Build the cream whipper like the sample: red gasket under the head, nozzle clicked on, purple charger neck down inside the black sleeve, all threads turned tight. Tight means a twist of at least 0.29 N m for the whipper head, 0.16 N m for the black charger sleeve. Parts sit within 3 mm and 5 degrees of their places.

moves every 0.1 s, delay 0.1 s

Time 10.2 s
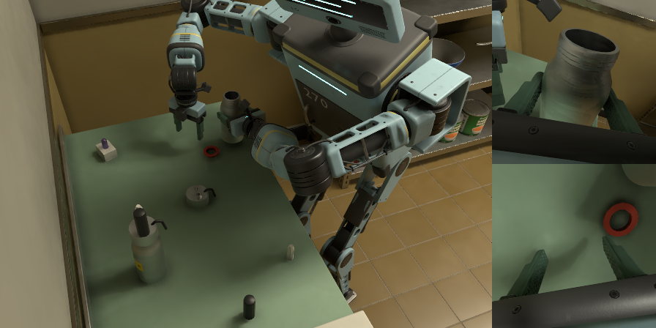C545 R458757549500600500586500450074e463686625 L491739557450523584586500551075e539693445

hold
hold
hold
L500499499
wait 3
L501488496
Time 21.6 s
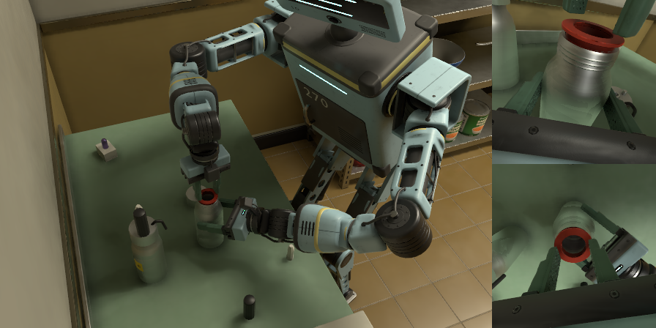C545 R480725454500600500587500550039e464677530 L476746455408521532533500594075e585696404

R500505500
R500508500
R500509500
R499511500
R499515500
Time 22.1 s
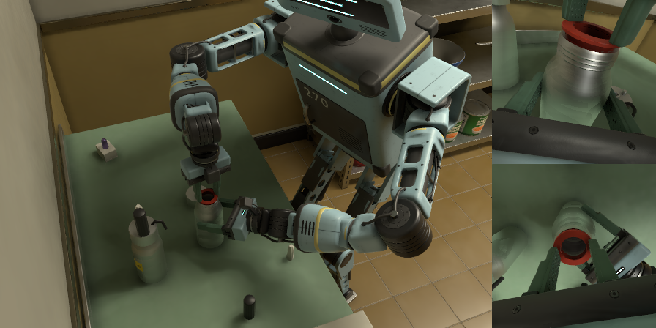C545 R480727454500600499587500550039e464678530 L476746455408521532533500594075e585696405

R499516500501500500500
R499516500
R499518500
hold
hold
R499505500
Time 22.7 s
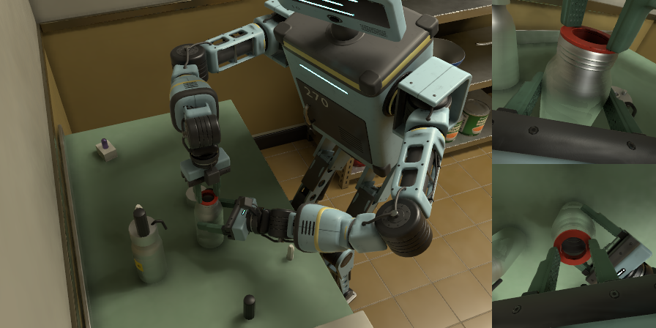C545 R480728454501600500587500550039e464679530 L476746455408521532533500594075e585696405

R498494503501498501540
R494486516500488501540
R489484530499477500540e482490529
R486494539500469500539e479495538
R485507540500466500500e481504538
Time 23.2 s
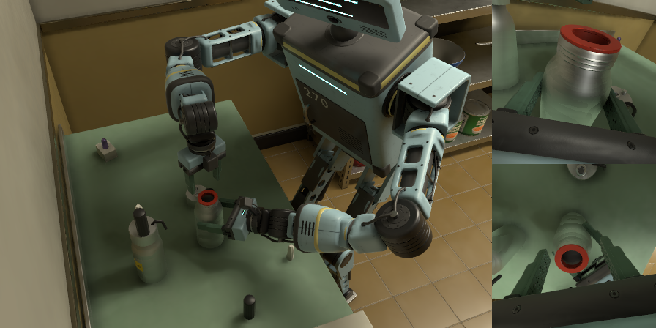C545 R477723463500600500573500568075e460677536 L476746455408521532533500594075e585696404

R487519536501465500500e484511536
R489527530501464500500e488514532
R491536525501464500500e492518526
R492541521501465500500e495520522
R493543521501465500500e496519521
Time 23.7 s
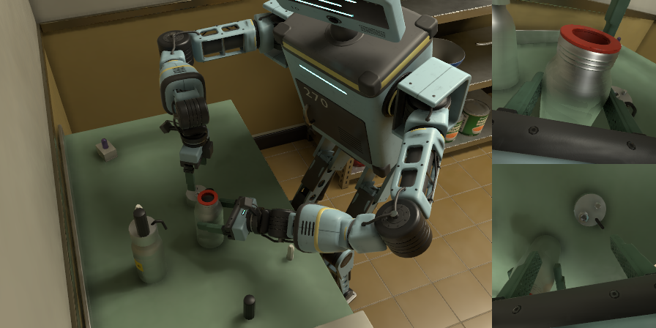C545 R470737480500600500515500599093e452683554 L476746455408521532533500594075e585696404

R493541521500466500500e497517521
R494533517500473500500
R495524513500481500500
R497513507500490500500
R499504502
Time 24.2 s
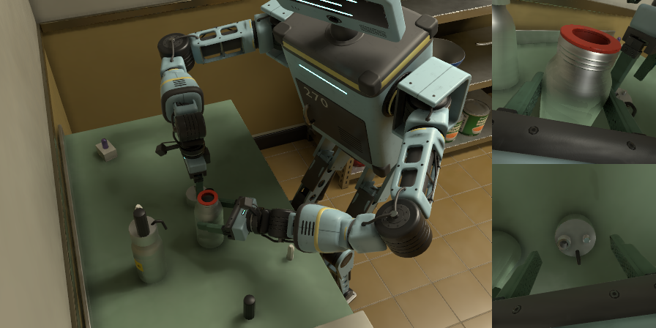C545 R467754489500600500467500594093e451691564 L476746455408521532533500594075e585696405

hold
hold
R501509500
R502518500501500499500
R502523500
R501523499500500500500
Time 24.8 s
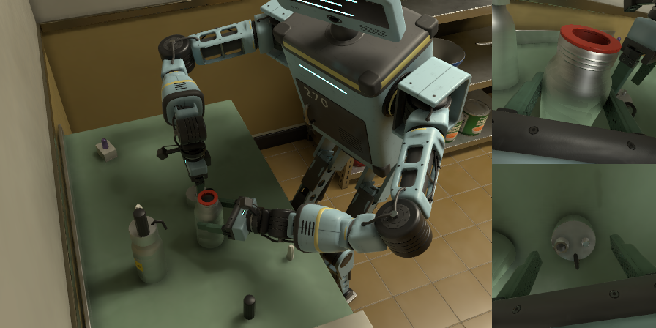C545 R468758489500600500466500594093e451693564 L476746455408521532533500594075e585696405

R501521500
R500518500
R499511500
hold
hold
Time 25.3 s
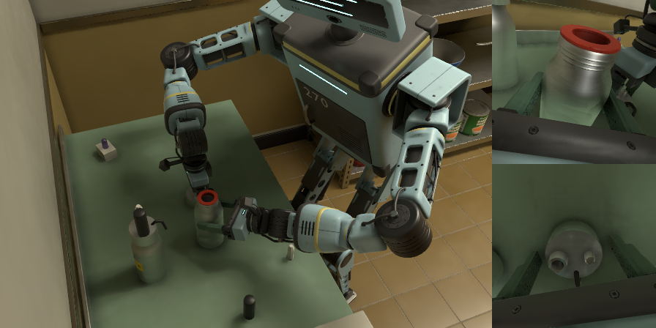C545 R468768489500600500466500594093e453698564 L476746455408521532533500594075e585696405

R500500500500500500463
hold
hold
hold
hold
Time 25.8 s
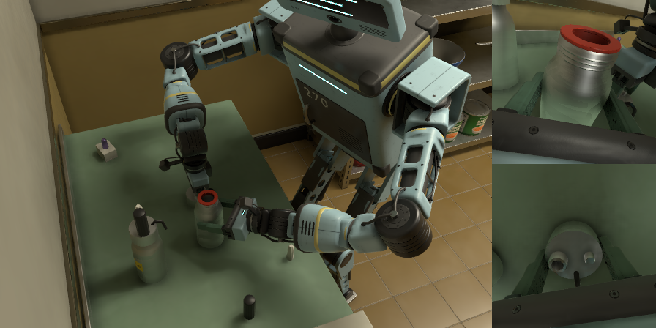C545 R468768489500600500466500594066e453698564 L476746455408521532533500594075e585696405

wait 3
R500490499
R500478499500499500500
R500465497500493500500e496479499
R501456495500487500500
R502451493500482500500
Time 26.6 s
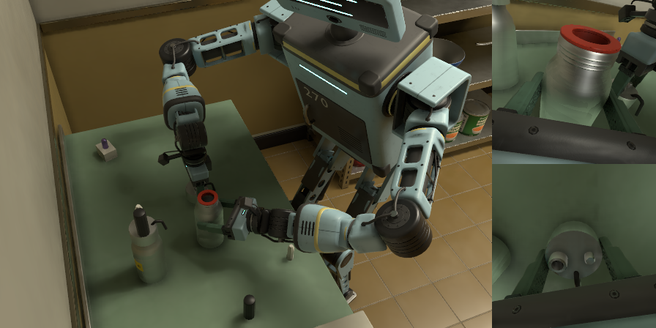C545 R468759489500600500462500593066e452694564 L476746455408521532533500594075e585696405

R502451492501478500500
R502450491501476500500
R503451491500476500500
R504453487500475500500
R506456481500473500500e505476479
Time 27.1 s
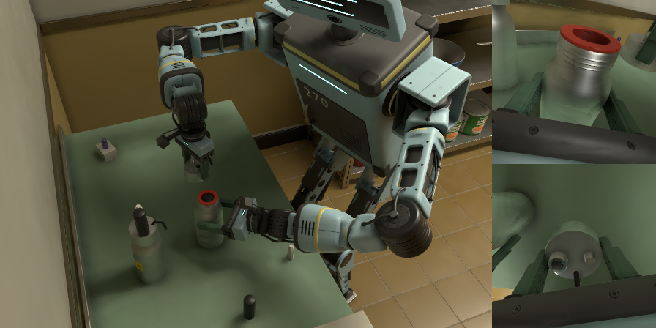C545 R470733485500600500429500570066e451681560 L476746455408521532533500594075e585696405

R510464472500471500500e509479471
R513475465500469500500e513485465
R514486460500470500500e517491459
R515494458500472500500e519496460
R513498466500479500500e517498467
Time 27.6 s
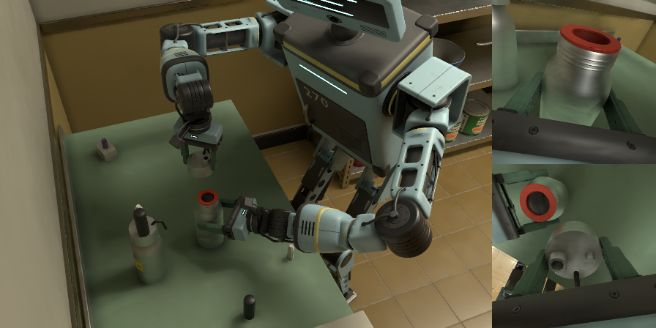C545 R475716469500600501403500524066e457672544 L476746455408521532533500594075e585696405

R509499476500486500500e513499478
R504501488499493500500e506500490
hold
hold
R499499500500500500500
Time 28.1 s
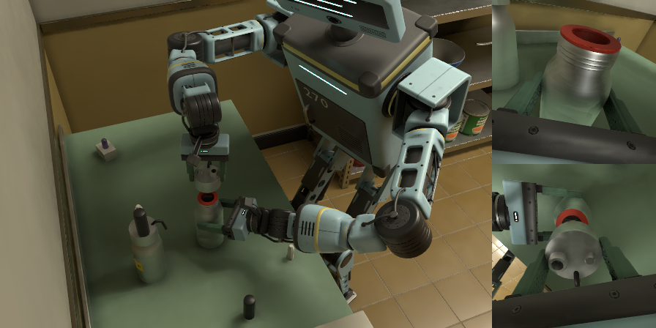C545 R480716458500600500400500500066e462671533 L476746455408521532533500594075e585696404

hold
R500501499
R499509495
R499516491
R499518490
